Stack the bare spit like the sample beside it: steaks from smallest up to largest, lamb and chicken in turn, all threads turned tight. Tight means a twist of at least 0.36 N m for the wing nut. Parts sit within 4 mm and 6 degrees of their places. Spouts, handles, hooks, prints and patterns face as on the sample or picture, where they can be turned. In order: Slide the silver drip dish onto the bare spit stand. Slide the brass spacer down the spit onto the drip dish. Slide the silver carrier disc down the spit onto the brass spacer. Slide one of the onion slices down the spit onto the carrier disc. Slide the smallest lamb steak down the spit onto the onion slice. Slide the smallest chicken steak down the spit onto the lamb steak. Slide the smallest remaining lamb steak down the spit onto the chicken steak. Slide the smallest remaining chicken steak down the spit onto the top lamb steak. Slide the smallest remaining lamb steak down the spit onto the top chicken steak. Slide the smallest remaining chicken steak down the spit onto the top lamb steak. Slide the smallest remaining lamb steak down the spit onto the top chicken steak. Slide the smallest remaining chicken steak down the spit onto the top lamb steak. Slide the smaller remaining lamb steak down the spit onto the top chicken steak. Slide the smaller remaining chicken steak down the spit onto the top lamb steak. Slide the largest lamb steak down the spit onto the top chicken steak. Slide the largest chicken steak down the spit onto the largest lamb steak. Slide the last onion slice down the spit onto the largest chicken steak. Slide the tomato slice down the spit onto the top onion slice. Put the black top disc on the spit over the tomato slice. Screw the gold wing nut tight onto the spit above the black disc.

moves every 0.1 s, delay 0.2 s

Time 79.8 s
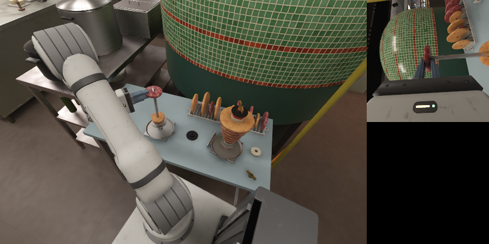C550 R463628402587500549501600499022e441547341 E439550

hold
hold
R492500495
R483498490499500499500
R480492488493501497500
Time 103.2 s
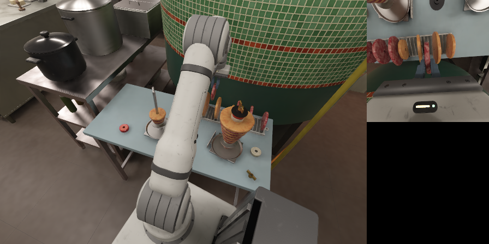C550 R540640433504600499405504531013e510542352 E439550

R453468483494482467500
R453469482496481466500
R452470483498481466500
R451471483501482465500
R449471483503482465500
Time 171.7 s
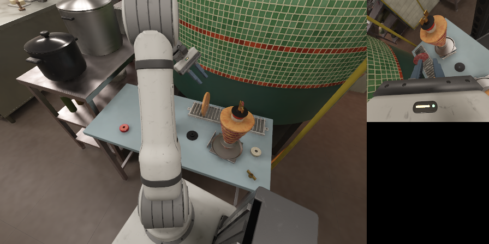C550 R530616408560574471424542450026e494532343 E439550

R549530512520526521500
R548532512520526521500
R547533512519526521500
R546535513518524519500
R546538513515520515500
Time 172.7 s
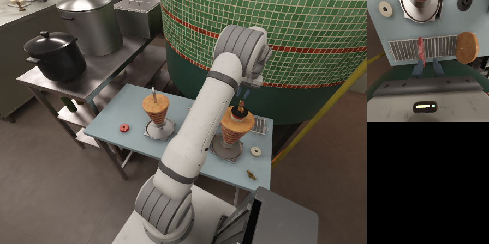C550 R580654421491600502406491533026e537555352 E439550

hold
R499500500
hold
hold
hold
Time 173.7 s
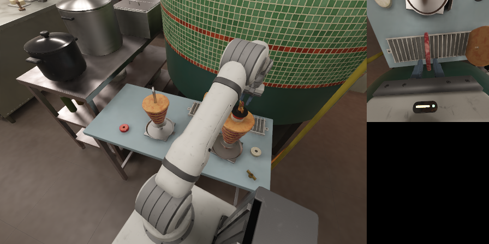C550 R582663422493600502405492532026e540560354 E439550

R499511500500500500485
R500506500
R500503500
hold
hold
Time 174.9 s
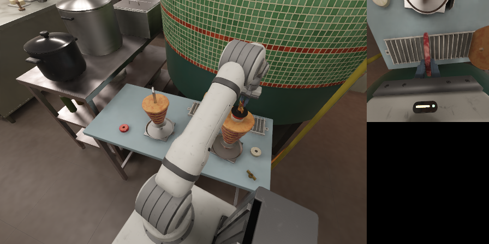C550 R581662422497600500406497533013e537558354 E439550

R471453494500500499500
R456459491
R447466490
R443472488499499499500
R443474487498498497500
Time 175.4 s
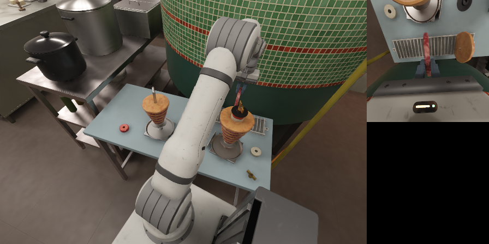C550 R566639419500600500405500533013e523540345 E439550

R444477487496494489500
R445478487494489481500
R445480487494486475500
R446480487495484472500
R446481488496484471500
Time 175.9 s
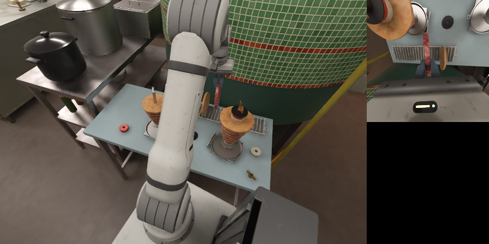C550 R537626412521598495405522521013e501526334 E439550

R445482490497484471500
R444484491499484470500
R444484491501484470500
R443486491503484471500
R442489492505484471500
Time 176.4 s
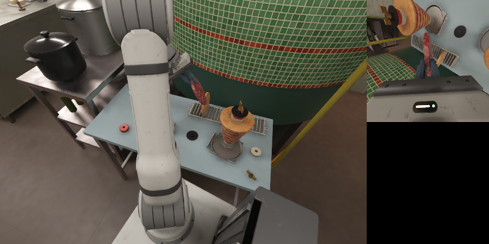C550 R508617406569572505428569494013e480523328 E439550

R440491493507484471500
R439494493508484472500
R439499493510484473500
R441504493511485475500
R452510494508489482500
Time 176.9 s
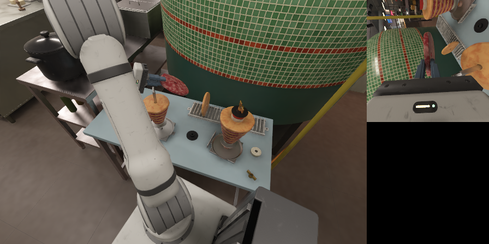C550 R476611402590526535477597490013e456530330 E439550

R468512495505494489500
R486508498
hold
R501500500
hold
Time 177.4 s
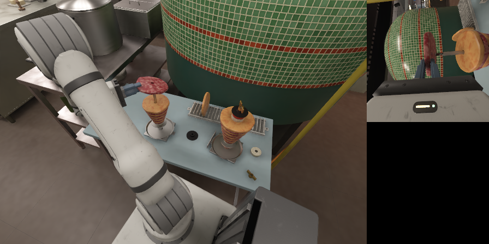C550 R457616399587500549501600499013e443540333 E439550

R501501500500500499500
R501507500
R501513500
R501518500
R501521500
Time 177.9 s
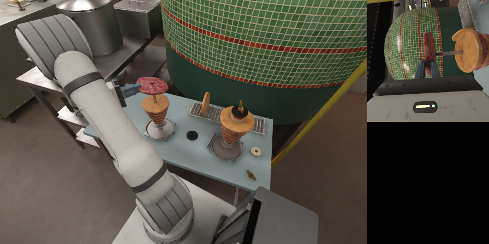C550 R458618399587499549501600499013e441541335 E439550

R500522500
R500521500500500500509
R500513500
hold
hold
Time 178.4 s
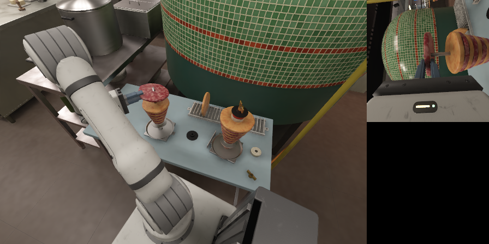C550 R458628399587499549502600499015e437548339 E439550

R500500500
hold
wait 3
R491500495
R482498489501500501500
R478490487506502503500
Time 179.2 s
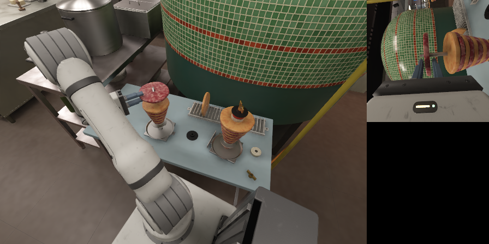C550 R457629399587499549501600499022e436548339 E439550

R482481489513504506500
R493475494524507511500
R502472499533509515497
R509475503538510516500
R513480505538511516500
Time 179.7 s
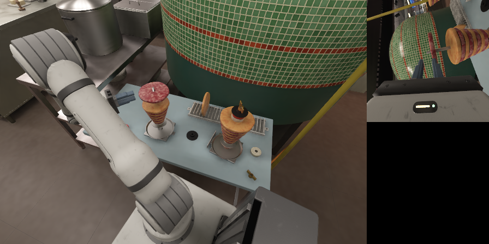C550 R450620394591498542490596525022e436545334 E439550

R515485508538511517500
R517489509538510517500
R520495511538510516500
R522500513537510516500
R525508515534509515500
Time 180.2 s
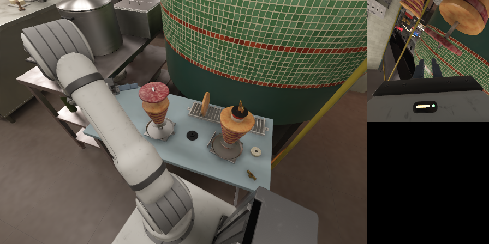C550 R457612398597504524477551583019e443542338 E439550

R526515516529508513500
R520522512517505507500
R512524507506501502500
R505521503
R502517501
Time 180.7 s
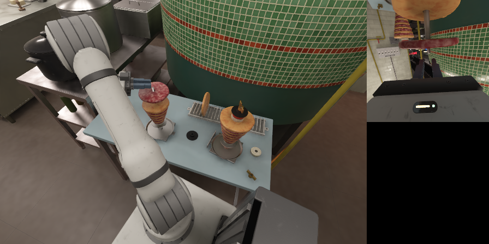C550 R468619405598515515484502599019e448545344 E439550

R500520500
R500526499
R500532500
R500533500
R500527500
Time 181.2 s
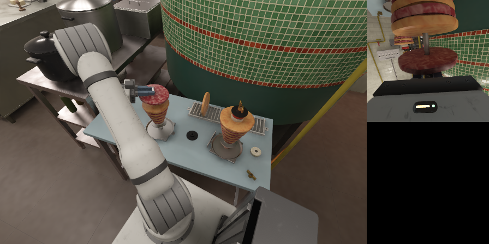C550 R469630406598514516483501599019e445551350 E439550

R500520500
R500511500
hold
R500506500499500502500
hold
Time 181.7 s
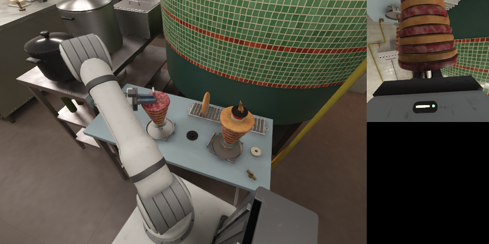C550 R469639406598513517483501599019e443556353 E439550

R499505500
R491500499
R482494498
R477485503498501502500
R480478511495502503500
R495478524485504508500
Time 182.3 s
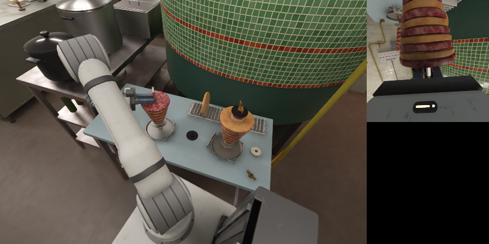C550 R465637405598515516483501599019e441556350 E439550

R512483533473506514507
R529489533467506520500
R539496528466504525500
R546503523468500529500
R550508519471496532500
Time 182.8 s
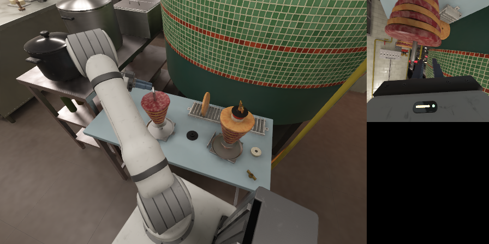C550 R468629419591540496487537592026e454552355 E439550

R553511516476492534500
R554514514481488535500
R555517513488485534500
R555519512495483532500
R554521511502481529500
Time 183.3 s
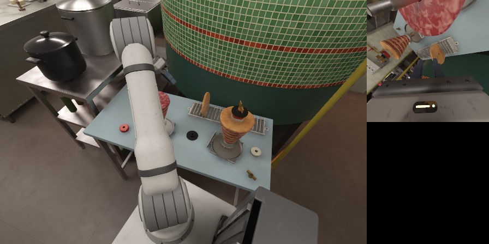C550 R495634428556580478447555564026e480547359 E439550

R553523511508479525500
R552528510512479519500
R549531510514480513500
R535531507510487507500
R520527504505494502500
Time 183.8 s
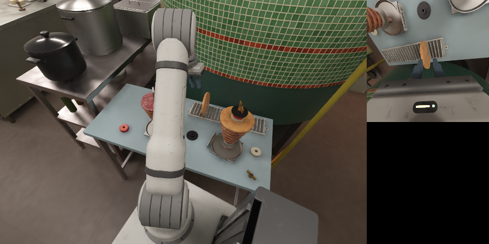C550 R524648434519598500410517541026e503543356 E439550

R507517502502497500500
hold
hold
hold
hold
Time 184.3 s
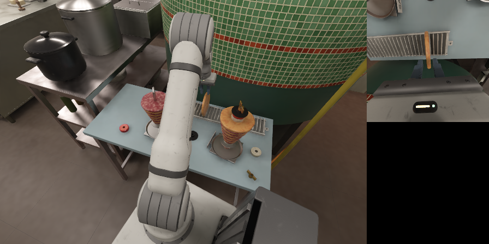C550 R532657436514599509406510533026e507546357 E439550

R500500500
R501504501
R501511502
R502518502
R503520502
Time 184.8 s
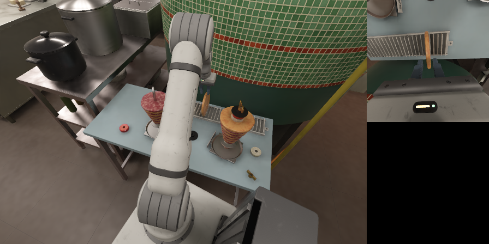C550 R532659436514599509406511533026e507547358 E439550

R503518501
R502513502
R501509501500500500485
hold
R500501500
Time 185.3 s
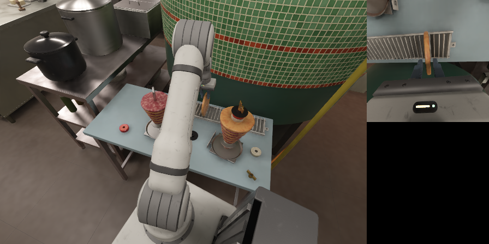C550 R533667437514599509406511533026e508552362 E439550

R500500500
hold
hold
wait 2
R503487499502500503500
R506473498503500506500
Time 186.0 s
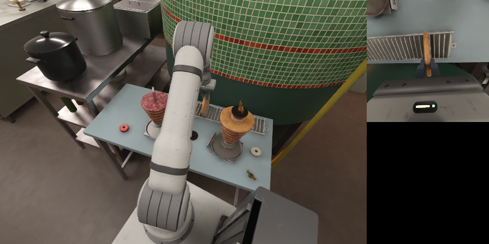C550 R533667437514599509406511533013e509552362 E439550

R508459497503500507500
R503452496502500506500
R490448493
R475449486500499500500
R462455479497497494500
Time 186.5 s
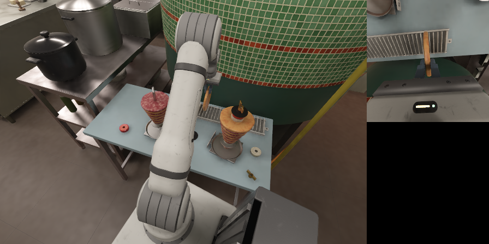C550 R535650436505599513406500533013e509541351 E439550

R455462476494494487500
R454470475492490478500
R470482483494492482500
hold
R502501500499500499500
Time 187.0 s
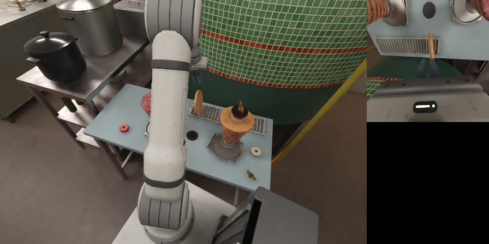C550 R514629424526596507405524522011e494529339 E439550

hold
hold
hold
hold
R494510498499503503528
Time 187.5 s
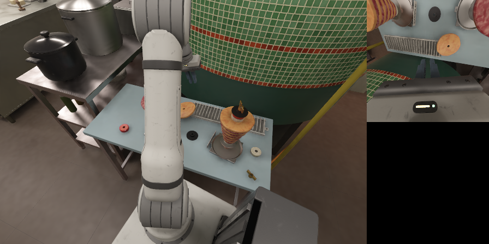C550 R514629424529596506406527521011e493529339 E439550

R487520497498508507500
R479521503496519514500
R473514510493529522500
R471509513491534525500
R471506514490536525500
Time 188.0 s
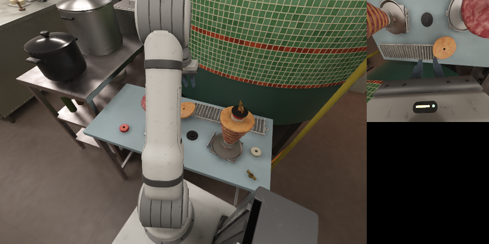C550 R507635424515599497409515538035e495534347 E439550

R472504515489538524500
R473503516489538524500
R474504517488538523500
R475505517487538521500
R477508516486539520500
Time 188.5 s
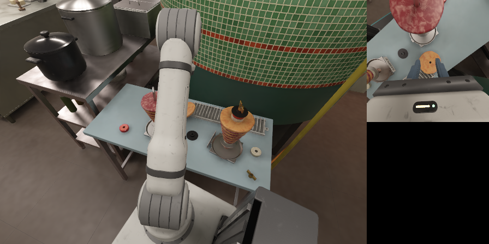C550 R491638433460590486458495591039e502546359 E439550

R479511514486539520500
R486516510486539519500
R492519505485539519500
R498520500485539518500
R504520496485539518500
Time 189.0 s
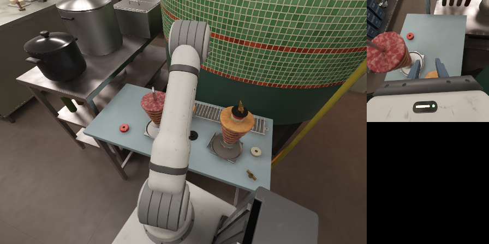C550 R482644439429571503519515597039e508552362 E439550

R508519494485539517500
R510518494484539517500
R511517493484538517500
R513517492485539516500
R515517492485539516500
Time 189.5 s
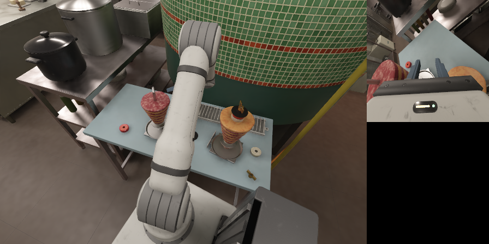C550 R485655437426551543567557548039e513551360 E439550

R516517491486539515500
R517518491486540515500
R519518490486541514500
R522521487487541514500
R525525482488538512500
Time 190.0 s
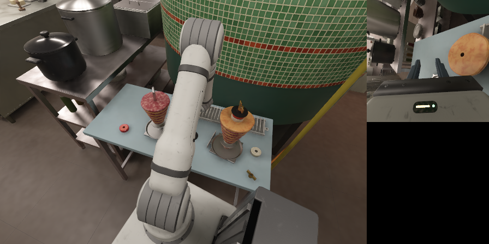C550 R493664432452549573561578486039e512548359 E439550

R529533475492525507500
R531538472497511503500
R526535480
R516526491
R507514497
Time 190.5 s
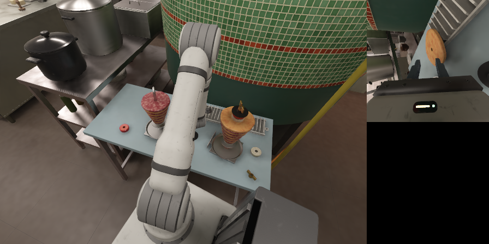C550 R508680421480556581534581452039e517557364 E439550

hold
R500500500
hold
hold
R500500500
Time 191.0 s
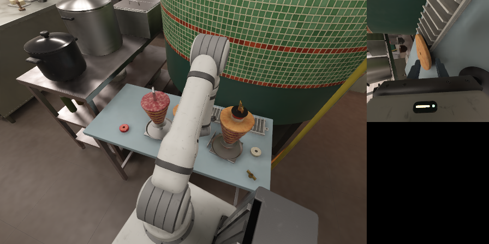C550 R510685419480556581534581453039e520561365 E439550

R499502504501500499500
R497506510502500498500
R495510516502500498500
R495512519502500498500
R496511517
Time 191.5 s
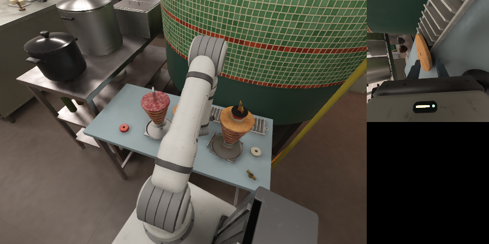C550 R509688423481554582536581454039e518564368 E439550

R497508512500500500500
R498504507500500500497
R499502504500500500500
R500501502500500500497
hold
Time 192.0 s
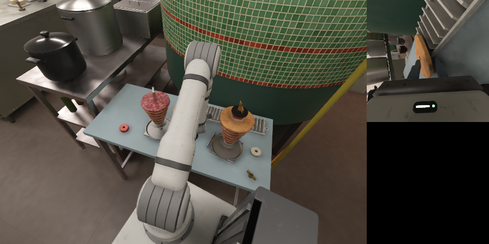C550 R508692429482554582537581455034e516568371 E439550

R500500499500500500497
hold
R500500500500500500497
hold
R500500500500500500497
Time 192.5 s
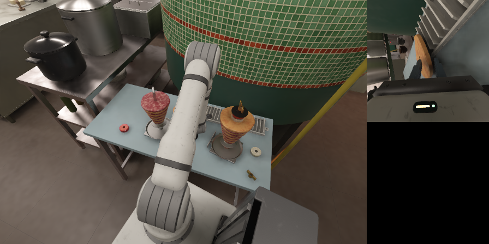C550 R508692429482554582537581455028e516569371 E439550

hold
R500500500500500500497
hold
R500500500500500500497
R500495500
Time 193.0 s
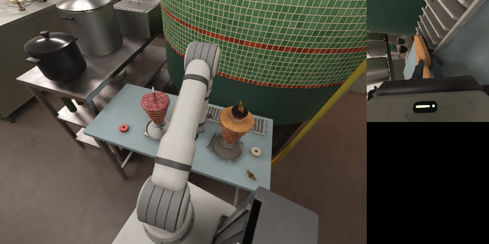C550 R508691430481553583537582456020e516569371 E439550

R500489499499500500497
R500482500
R500478500500500500497
R500476500
R500473500500500500497
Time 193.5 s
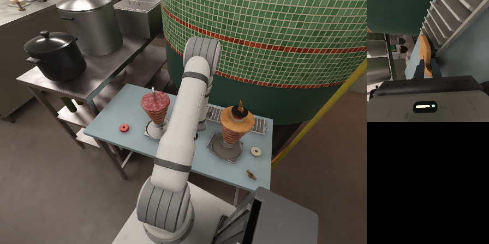C550 R508685429481554582537581455014e515562368 E439550

R500465500
R500454500
R495445503
R486441509501500501500
R477441514507494504500
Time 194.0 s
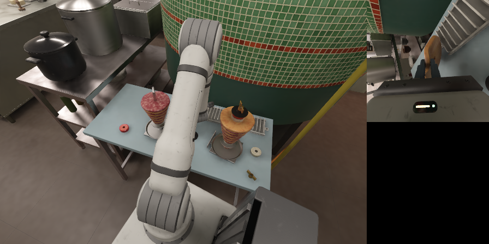C550 R506661430481554582537581455013e510544355 E439550

R472441515517484508500
R470441513523475513500
R468442509523468516500
R467443504519464517500
R469444498514461517500
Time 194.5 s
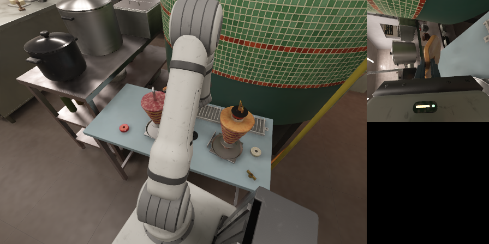C550 R492633436447525581531595491013e510537347 E439550

R472445488508459515500
R476450476502458512500
R484465461497458508500
R496490448492458505500
R505509449491464502500
